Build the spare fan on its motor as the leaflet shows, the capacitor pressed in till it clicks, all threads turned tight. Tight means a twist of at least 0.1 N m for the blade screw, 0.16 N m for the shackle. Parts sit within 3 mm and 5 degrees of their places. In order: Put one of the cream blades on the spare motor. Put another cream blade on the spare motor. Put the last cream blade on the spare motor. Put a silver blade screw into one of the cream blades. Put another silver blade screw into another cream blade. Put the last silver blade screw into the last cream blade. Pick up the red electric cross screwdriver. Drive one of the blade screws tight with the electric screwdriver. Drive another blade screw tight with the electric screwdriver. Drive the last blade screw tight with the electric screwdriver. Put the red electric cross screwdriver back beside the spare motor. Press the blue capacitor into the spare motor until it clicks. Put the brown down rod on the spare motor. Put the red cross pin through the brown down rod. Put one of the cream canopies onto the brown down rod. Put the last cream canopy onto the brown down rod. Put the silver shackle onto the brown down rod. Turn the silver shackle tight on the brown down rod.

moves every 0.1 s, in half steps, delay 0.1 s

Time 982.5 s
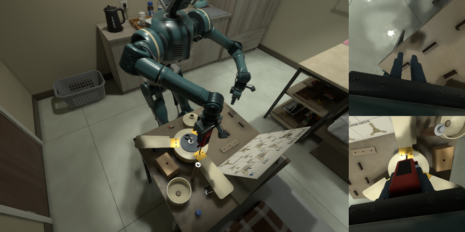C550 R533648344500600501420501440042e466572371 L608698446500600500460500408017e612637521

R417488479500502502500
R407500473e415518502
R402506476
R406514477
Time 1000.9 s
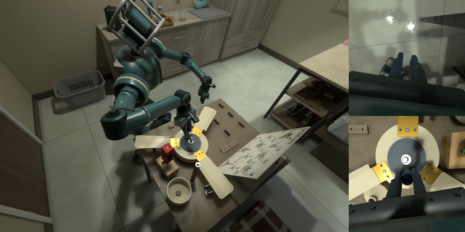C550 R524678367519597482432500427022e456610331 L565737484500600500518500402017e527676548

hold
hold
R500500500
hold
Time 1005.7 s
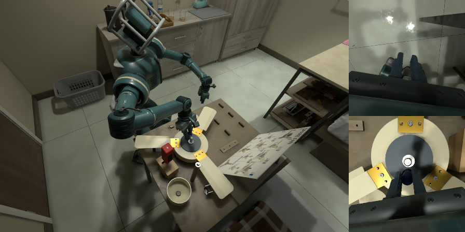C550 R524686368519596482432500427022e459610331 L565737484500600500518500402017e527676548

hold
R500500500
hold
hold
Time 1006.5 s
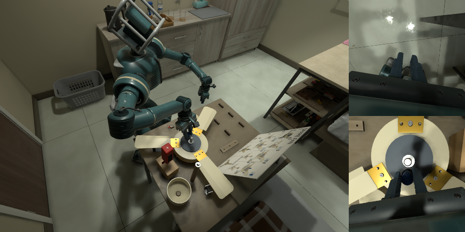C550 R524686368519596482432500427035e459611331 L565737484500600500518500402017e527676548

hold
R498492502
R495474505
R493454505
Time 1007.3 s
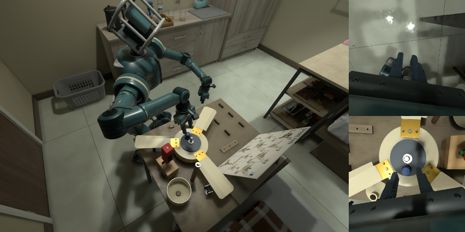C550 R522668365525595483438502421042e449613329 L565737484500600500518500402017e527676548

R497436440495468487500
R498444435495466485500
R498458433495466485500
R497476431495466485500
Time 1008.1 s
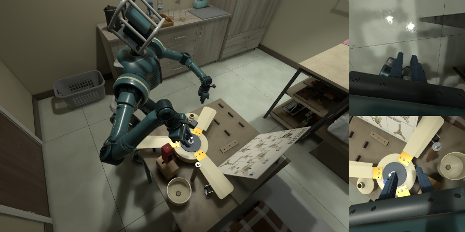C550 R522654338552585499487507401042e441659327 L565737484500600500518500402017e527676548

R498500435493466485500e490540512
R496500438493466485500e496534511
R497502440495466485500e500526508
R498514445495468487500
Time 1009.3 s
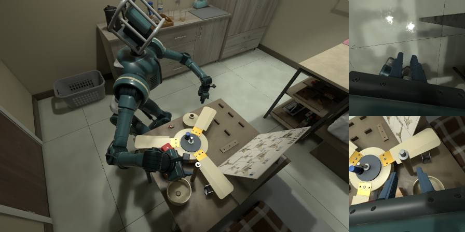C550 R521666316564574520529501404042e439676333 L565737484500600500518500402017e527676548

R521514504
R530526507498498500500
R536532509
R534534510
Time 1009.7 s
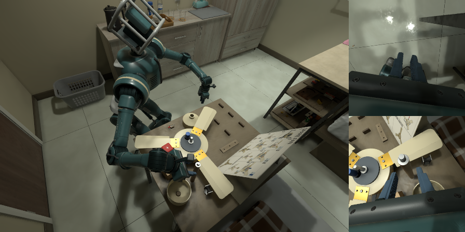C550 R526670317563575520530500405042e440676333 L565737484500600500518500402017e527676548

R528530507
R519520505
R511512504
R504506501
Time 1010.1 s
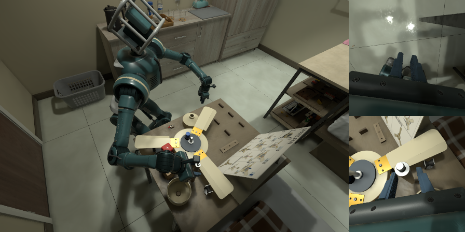C550 R531676319563575520530500405042e441677334 L565737484500600500518500402017e527676548

hold
hold
R500500500500500500460
R500500500500500500460
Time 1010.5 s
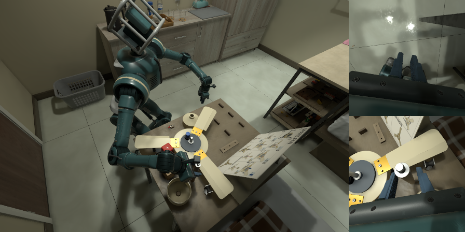C550 R532676319564575520530500405038e441678334 L565737484500600500518500402017e527676548

R500500500500500500462
hold
hold
hold
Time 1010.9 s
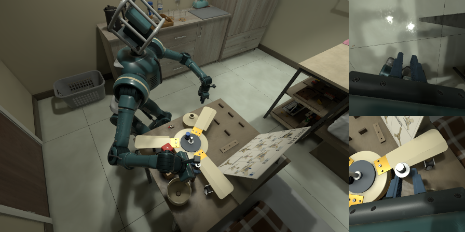C550 R532676319564575520530500405022e441678334 L565737484500600500518500402017e527676548

hold
hold
R500488500
R500472500
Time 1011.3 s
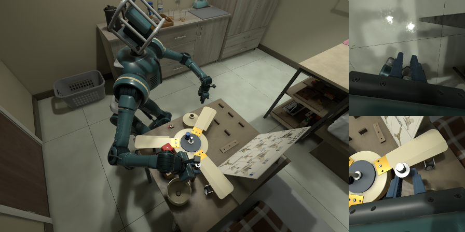C550 R532676319563575520530500405022e441677333 L565737484500600500518500402017e527676548

R500452500
R498438502500502498500
R500428508500506498500
R499420516500510498500
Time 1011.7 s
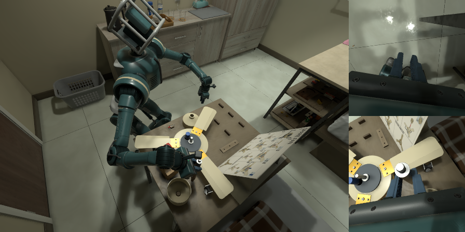C550 R532663320564574519528500404022e442670330 L565737484500600500518500402017e527676548

R499412527500518498500
R498410535500524500500
R500410541500526500500
R500416543500528498500
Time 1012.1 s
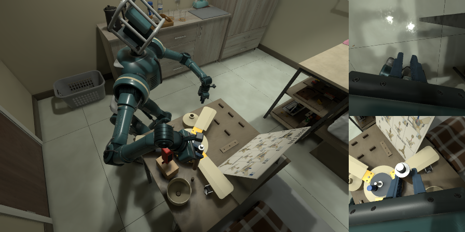C550 R531645327566575508512499401022e443657326 L565737484500600500518500402017e527676548

R498436545502532498500
R499458549502534498500
R499478551500534500500
R498492553500534500500
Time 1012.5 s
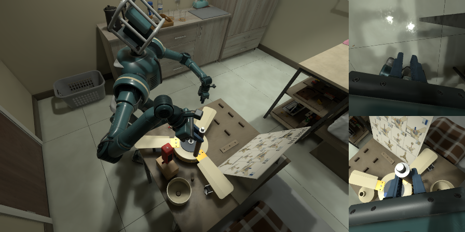C550 R531635336567574493491499400022e442647325 L565737484500600500518500402017e527676548

R498498553502536498500
R498500553502536498500
R496504556502536500500
R496508556500536500500
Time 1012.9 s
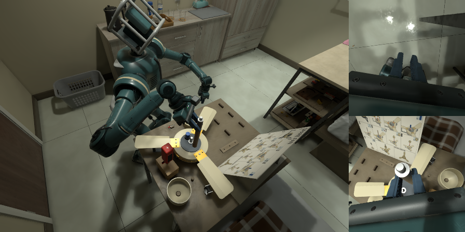C550 R531635347563574476465500406022e440632325 L565737484500600500518500402017e527676548

R498512555500536498500
R497514551502532498500
R496512542502526500500
R497508529502518500500
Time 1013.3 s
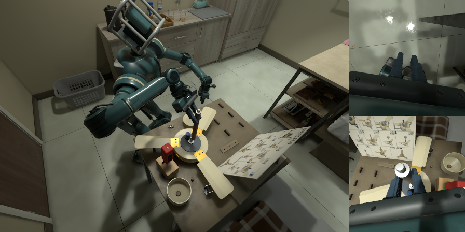C550 R530638359555574461443500418022e442610331 L565737484500600500518500402017e527676548

R499504514
R499500504500502500500
hold
hold
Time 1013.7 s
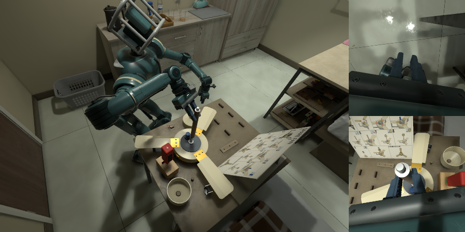C550 R529639361552574458438500422022e444602335 L565737484500600500518500402017e527676548

hold
R500502498
R500504498
R498506498
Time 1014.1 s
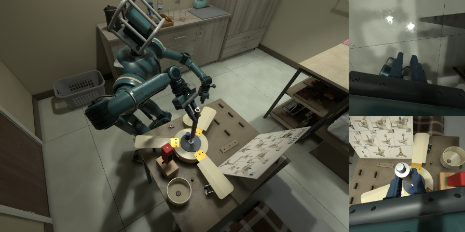C550 R529640361552574458438500422022e444603334 L565737484500600500518500402017e527676548

R498508498
R498508498
R498510498
R498510500500502500500
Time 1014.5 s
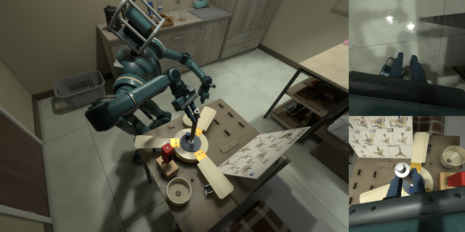C550 R529642361552574458438500422022e444604334 L565737484500600500518500402017e527676548

R500510500
R500510500
R500510500
R500510500
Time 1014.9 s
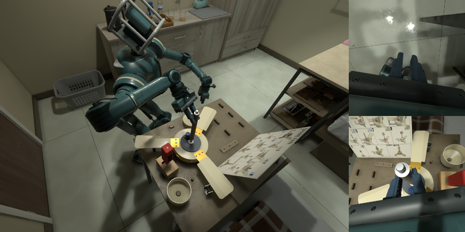C550 R529644361552574458437500422022e444604333 L565737484500600500518500402017e527676548

R500510500
R500510500
R500510500
R500510500
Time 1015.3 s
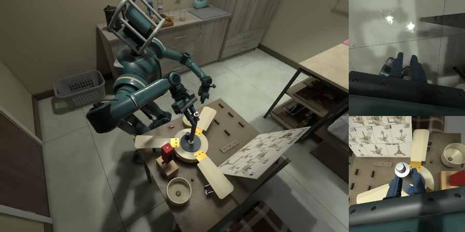C550 R529646361552574458437500422022e445605333 L565737484500600500518500402017e527676548

R500510500
R500510500
R500514500
R500500500
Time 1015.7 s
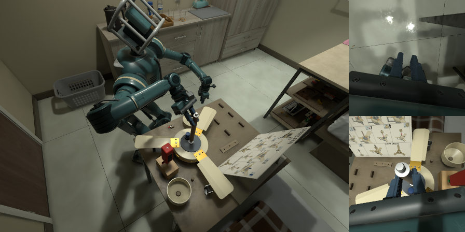C550 R529648361552574457437500422022e445606333 L565736484500600500518500402017e527676548

hold
hold
R500498500
hold
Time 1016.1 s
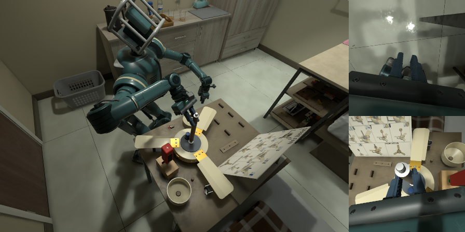C550 R529648361552574458437500422022e445606333 L565737484500600500518500402017e527676548

hold
hold
hold
R500502500
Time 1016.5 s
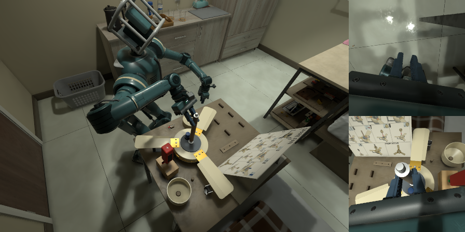C550 R529648361552575458437500422022e445606333 L565737484500600500518500402017e527676548

R500506500
R500508500
R500510500
R500510500
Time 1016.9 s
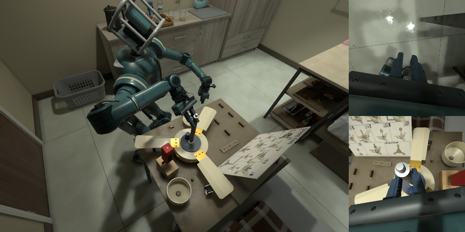C550 R529650361552574458437500422022e445606332 L565737484500600500518500402017e527676548

R500510500
R500510500
R500512500
R500512500
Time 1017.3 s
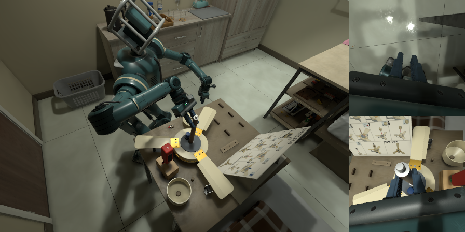C550 R529652361552574458437500422022e446607332 L565737484500600500518500402017e527676548

R500510500
R500514500
R502518500
R502500498500500500500
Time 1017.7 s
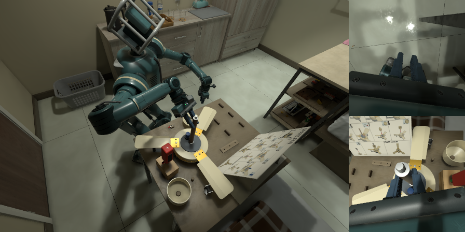C550 R529652361552574457437500422022e446607332 L565736484500600500518500402017e527676548

R500500498
hold
R498500500500500500500
R500500500
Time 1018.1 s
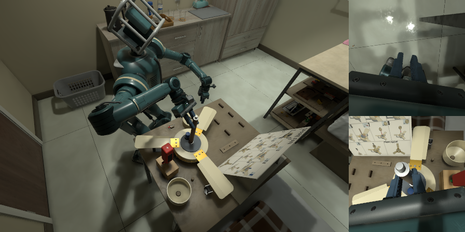C550 R529652361552574458437500422022e446607332 L565737484500600500518500402017e527676548

hold
R500502500500500502516
hold
hold
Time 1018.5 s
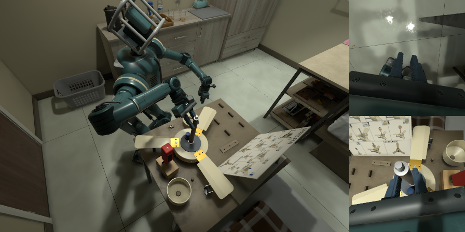C550 R529653361552574458437500422035e446607332 L565737484500600500518500402017e527676548

hold
hold
R494492503 L500486500
R488482510 L500466500
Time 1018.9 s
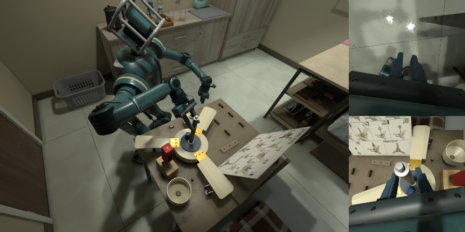C550 R528652361552575458437500422038e446607332 L565736484500600500518500402017e527676549

R479470518500500498500 L500442500
R472460524 L500422500
R472462524 L500422500
R479470518 L500440500
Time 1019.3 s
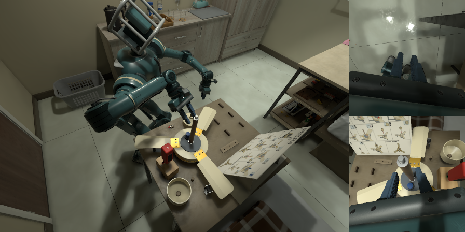C550 R524645364552574458437500422038e443605333 L565723484500600500518500402017e529672550

R490484510 L500466500
R496494503
hold
hold
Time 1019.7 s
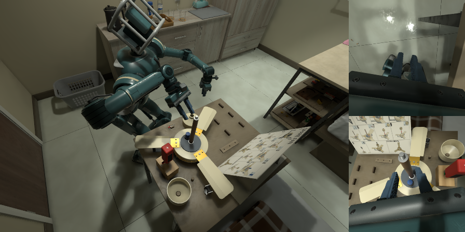C550 R522642366552574457437500422038e442602335 L565716484500600500518500402017e530669550

hold
R500500500
R500494500e502496498 L500494500e500492500
R500480500e502482498 L500480500e500478500
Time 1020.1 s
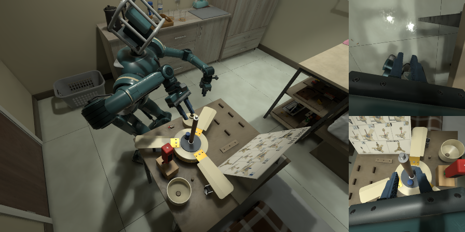C550 R522642366552574458437500422038e442602335 L565716484500600500518500402017e530668550

R500464500e500466500 L500462500e500464500
R500452500e498458502 L500450500e502456500
R500450500e498458502 L500450500e502456500
R500456500e498460500 L500458500e500460500
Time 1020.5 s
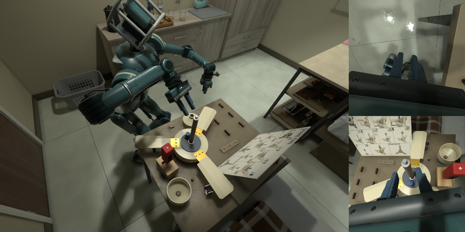C550 R522633366552574458437500422038e442596335 L565708484500600500518500402017e530662550

R500462500e500462500 L500464500e500462500
R500466500e500462498 L500466500e498464500
R500476500e501464496 L500474500e498466500
R500490500
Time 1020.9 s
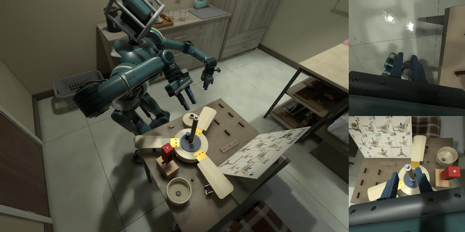C550 R522625366552574457437500422038e442586335 L565699484500600500518500402017e530651550

hold
hold
hold
hold
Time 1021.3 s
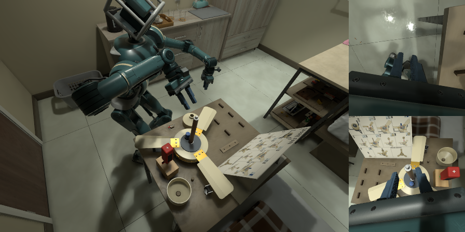C550 R522625366552574458437500422038e442585335 L565699484500600500518500402017e530651550

B500501498
B500504491
B500509479
B501515465
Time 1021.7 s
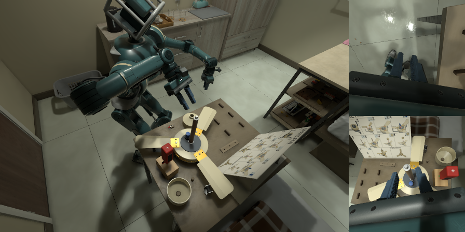C550 R519625366551574456435500424038e438585337 L566699482500600500515500401017e533651549

B502520452
B502524442
B502528434
B503530429
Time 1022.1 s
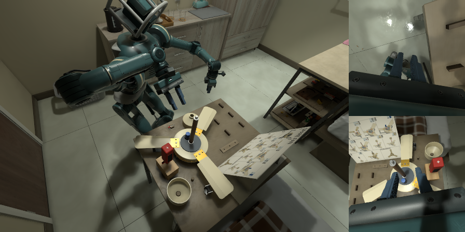C550 R507625364544574449425500434038e426585345 L570699473500600500501500400017e545651545

B504531425
B504531425
B503530427
B502528432
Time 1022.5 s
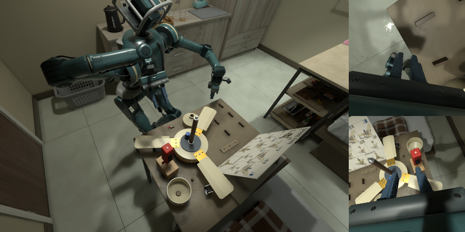C550 R486625366530574440411500455038e400585370 L574699456500600500476500403017e569651530

B502526439
B502522449
B502517459
B501511472
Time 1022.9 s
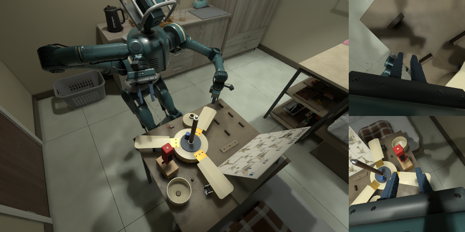C550 R474625371520574436405500470038e389585388 L575699445500600500461500408017e582651519

B500506486
hold
hold
hold
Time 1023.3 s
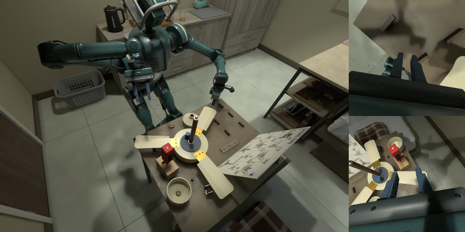C550 R472625371519574435404500472038e388585391 L575699443500600500459500409017e584651517

hold
hold
R506502497500492500480 L482500501498504498482
R509504494500484502500 L460502503495508497500
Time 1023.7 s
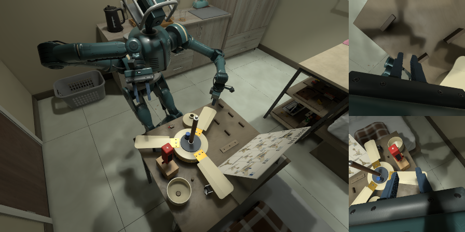C550 R472625371520574436405500470038e387586391 L573699443500600500458500409012e583651517

R513506492499476504500 L436504504495512493500
R516508489499468504500 L418506505492516491500
R516516487499464504500 L407506501490520492500
R512524488499462504500 L403504492488522492500
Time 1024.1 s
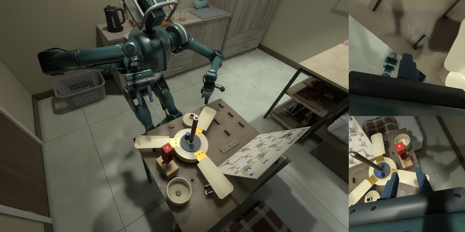C550 R475626369530574440412497453034e386592389 L559700444505600494449498414000e582653517

R508530488499462504500 L405504479488522492500
R504536489501462506500 L405506469490524490500
R502542491499462506500 L407506459490524490500
R503546495499462504500 L408506454488524490500
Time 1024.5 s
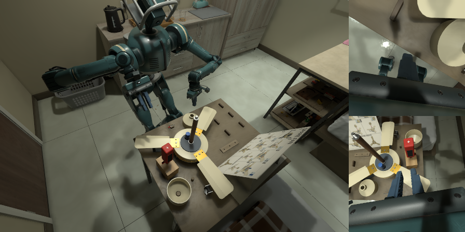C550 R477633367543576451429495430018e382610384 L538701439511598485435495424000e579658508

R506550501499462504500 L408506454488524490500
R507552507499462506500 L408504454488524490500
R508554513499462506500e504580511 L415504451488522490500
R507554517499462506500e501570518 L425504445488520492500e460488428
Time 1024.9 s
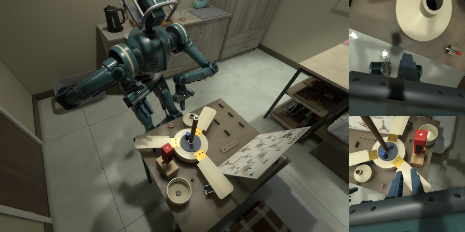C550 R478644368553577464452492412018e383634383 L518702429514595474422495437000e570662491

R508554521499462506500e502562520 L447502437491516494500e471468434
R509554525501462504500e500554520 L473500432493512495500e476470450
R510556531501462504500e498544523 L492502438496508499500
R509556535499462506500e498536521 L503500453498504500500
